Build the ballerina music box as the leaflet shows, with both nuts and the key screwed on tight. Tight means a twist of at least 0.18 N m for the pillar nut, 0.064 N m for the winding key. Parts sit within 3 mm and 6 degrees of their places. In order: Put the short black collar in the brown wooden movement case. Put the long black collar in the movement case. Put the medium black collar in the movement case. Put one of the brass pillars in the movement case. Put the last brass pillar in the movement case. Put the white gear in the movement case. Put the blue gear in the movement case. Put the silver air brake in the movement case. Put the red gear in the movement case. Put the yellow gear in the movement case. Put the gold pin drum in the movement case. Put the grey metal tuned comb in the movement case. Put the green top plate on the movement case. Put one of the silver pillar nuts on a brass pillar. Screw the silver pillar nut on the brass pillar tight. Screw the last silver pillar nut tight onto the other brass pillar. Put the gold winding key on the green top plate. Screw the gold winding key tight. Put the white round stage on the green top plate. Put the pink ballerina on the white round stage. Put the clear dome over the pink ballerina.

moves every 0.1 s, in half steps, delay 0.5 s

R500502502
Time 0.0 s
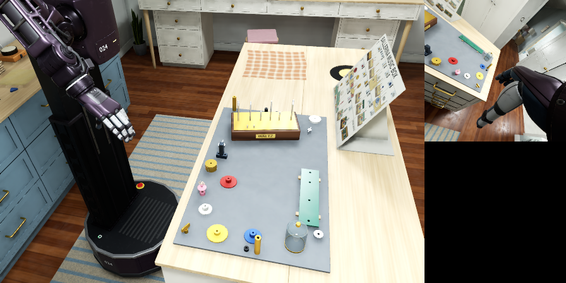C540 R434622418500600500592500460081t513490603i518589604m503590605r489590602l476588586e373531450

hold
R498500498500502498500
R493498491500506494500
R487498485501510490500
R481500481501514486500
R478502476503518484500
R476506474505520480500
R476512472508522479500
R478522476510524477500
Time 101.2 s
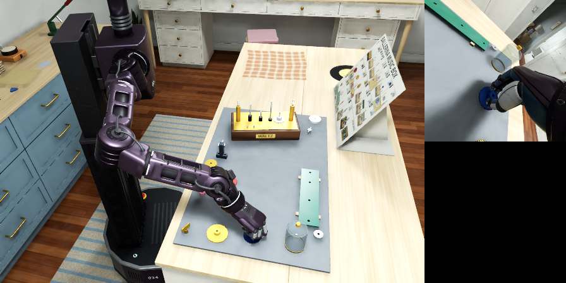C540 R519695393500600501592500461013t513524605i520548605m506550606r492534555l482532550e432628412

Rt500510497i499495498m500493497l501500498
Rr500500498l501500498
Rt500510497r500500498
Rt500511497r500500498l500500498
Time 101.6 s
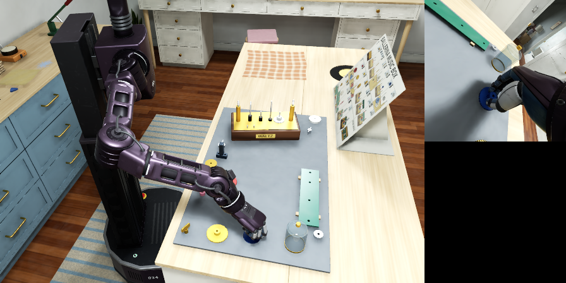C540 R519695393500600501592500461010t513526604i520548605m505549605r492534554l482533549e432628412

Rr500500498l500500498
R495498508t500512496r500500498
R495480508r500500498l500501498
R497460516500498500500t499512496m499492497
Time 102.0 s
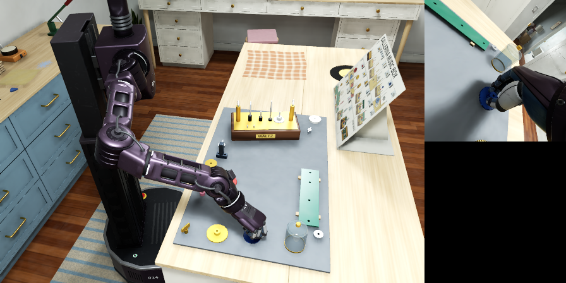C540 R519695393500600501592500461010t513526604i519547605m505549605r492534551l483533546e432628412

R505456546500488500500r499501498
R512462579500476500500i499495498l500501499
R516468602500470500500
R520470608500468502500t500514496m500491496r500501499
R520472610500468502500l500501500
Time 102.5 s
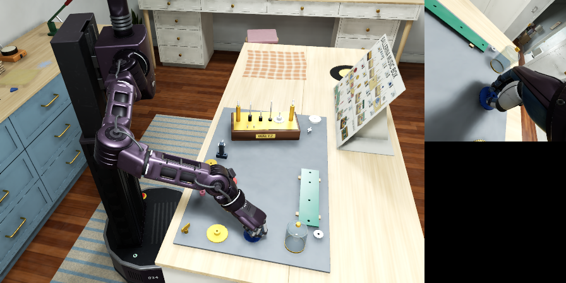C540 R519691393500600501592500461010t513526604i519547605m505549605r492534549l482534544e431628412

R520472610500468500500r500501500
R518472610500468500500r500501500
R518472610502468500500
R518472610502468500500
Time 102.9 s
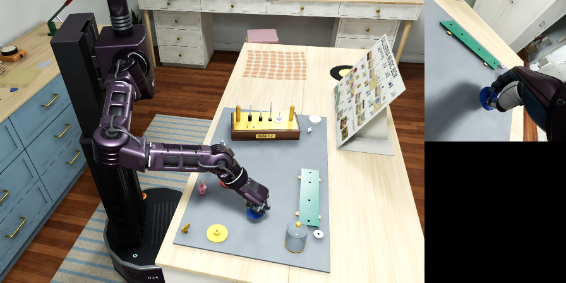C540 R523683411500600500598500479009t512527604i519547604m505549606r491535547l482535543e432627412

R518472608500468500500
R518472608500468500500
R520472610502468500500e568474523
R520472608500470500500e572472527
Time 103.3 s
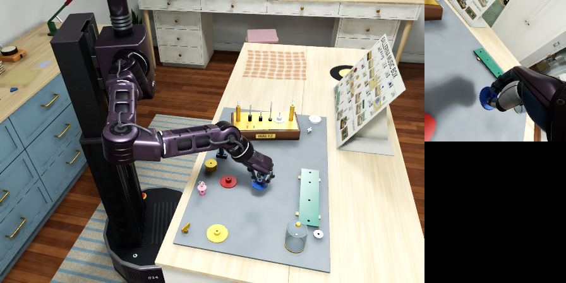C540 R528677433500600500600500502009t512527604i519547604m505549606r492536547l482535543e439624412

R520470610500468500500e572472531
R518472610500468500500e570472535
R518472610502468500500
R518472608500468500500
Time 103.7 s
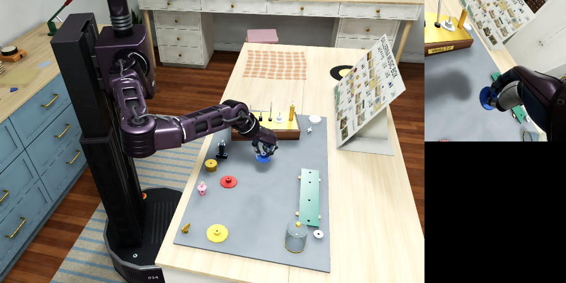C540 R533671455500600500597500525009t512527604i519547604m505549606r492536547l482535543e451621415

R518472608500468500500
R518472608500470500500
R516472607502470500500e562478561
R514476601502470500500t499513495m500490495
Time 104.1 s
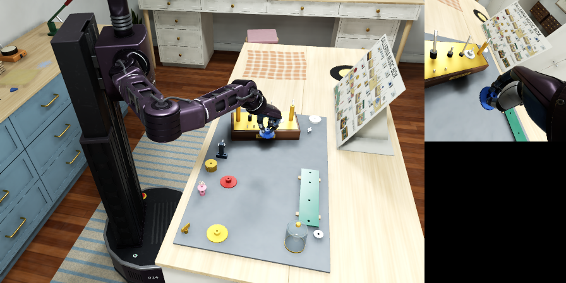C540 R538665477500600500589500546009t512527604i519547604m505549606r492536547l482535543e466614423

R513480591500474498500
R507500561500482498500
R502518528
R497520508
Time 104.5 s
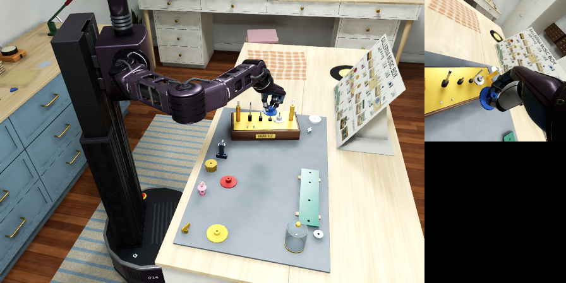C540 R542659499499600500576501565009t512527604i519547604m505549606r492536547l482535543e480609435

hold
hold
hold
hold
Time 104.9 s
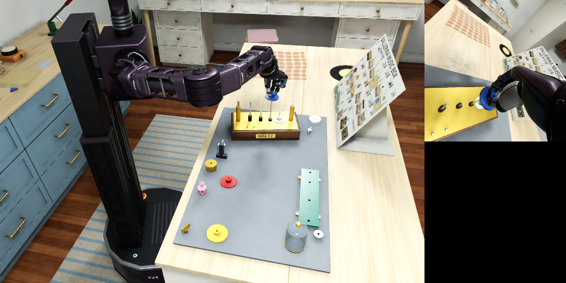C540 R545658512500600500567500574009t512526604i519547604m505549606r492536547l482535543e487608443

hold
R494502502
Ri500496499
hold
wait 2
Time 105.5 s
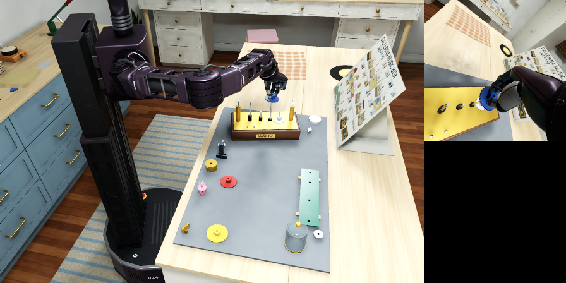C540 R545659511500600500567500574009t512526604i519547604m505549606r492536547l482535543e487609443

hold
hold
R494502504
R494504506
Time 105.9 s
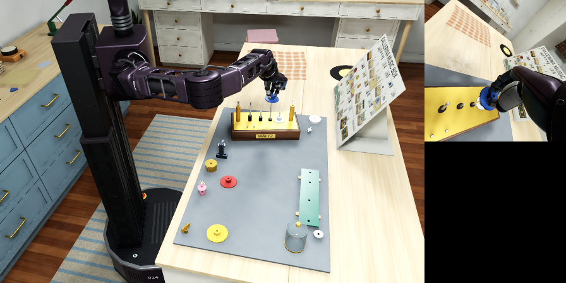C540 R545659511500600500567500574009t512526604i520546605m505549606r492536547l482535543e487609443

R494508506
R496512506
R496512504
R496512504t501514496i499497499
R496514504
R496512504
hold
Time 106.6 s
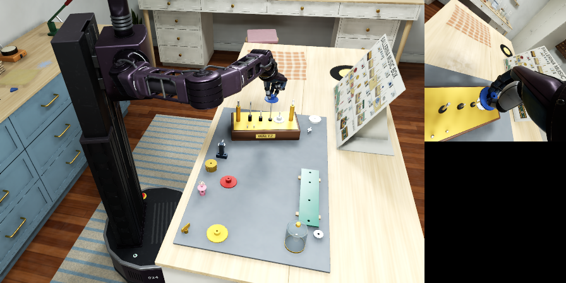C540 R545660512500600500567500574009t512526604i520546605m505549606r492536547l482535543e487610443

R494502504
R494502504
hold
hold
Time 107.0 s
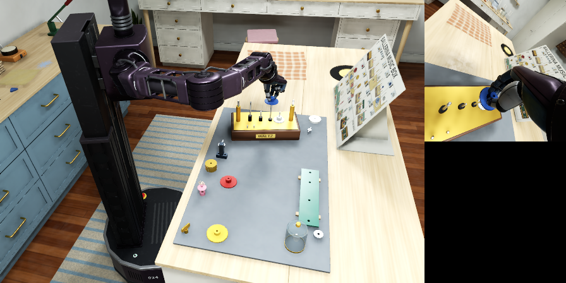C540 R545663512500600500567500574009t512526604i520547605m505549606r492536547l482535543e488611443

R494514504
R494530504
R494542504
R494548504
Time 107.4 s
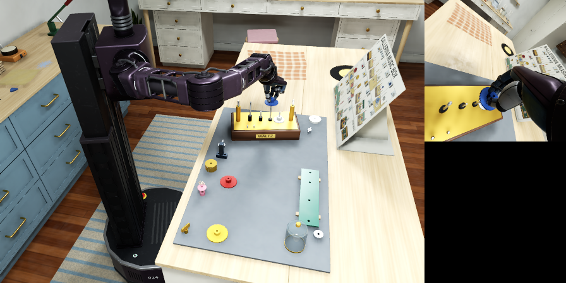C540 R545663512500600500567500574009t512526604i520547605m505549606r492536547l482535543e488611443

R494552504e506526502
R494552504e506522504
R494546504
R494536504
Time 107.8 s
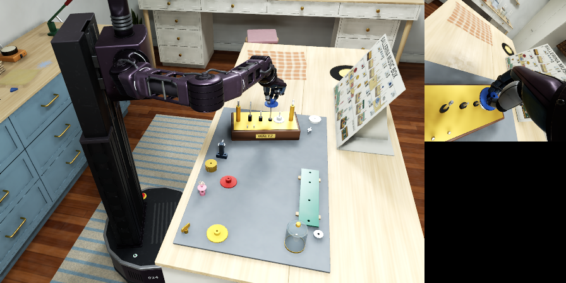C540 R545667512500600500567500574009t512527604i520547605m505549606r492536547l482535543e488613443

R494522504
R494512504
Rt501513496m499489495
hold
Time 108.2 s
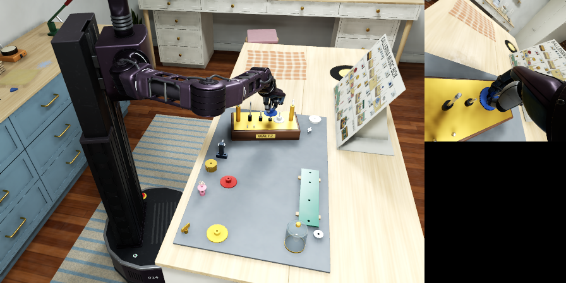C540 R545677512500600500567500574009t512527604i520547605m505549606r492536547l482535543e489617444

hold
hold
hold
hold
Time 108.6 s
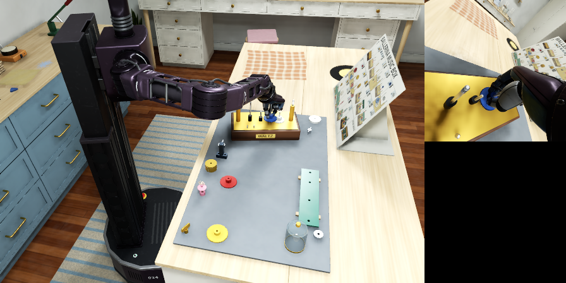C540 R545681512500600500567500574009t512527604i520547605m505549606r492536547l482535543e489618444

hold
Rt500507498i500498499m500494497
Rt499500500i500499500m500499500
Rt500498500i500502500m500502500
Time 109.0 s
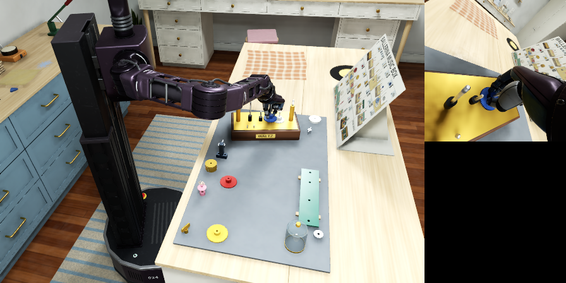C540 R545681512500600500567500574009t512527604i520546605m505549606r492536547l482535543e489618444

Rt500496500i500505500m500504500
Rt501491500i501512500m500511499r500500501l500500501
Rt501493500i500511500m500510499r500500503l500498504
Rt500497500i500508501m500506500r500499503l500499503
Rm501501500r500498505l501498504
